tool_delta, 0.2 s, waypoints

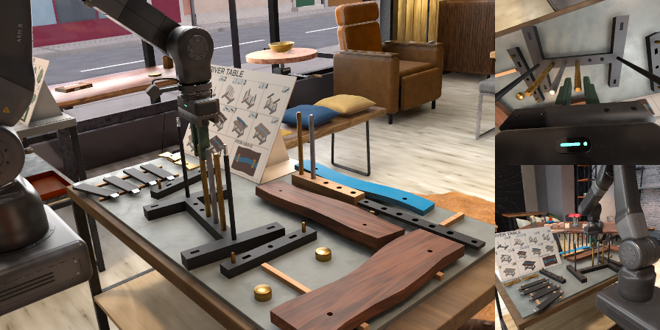R -125 342 1018, -1 100 0, -46 0 89, 21. Base. Camera 532, -3 35 94, 100 8 0

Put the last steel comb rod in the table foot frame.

R499500475
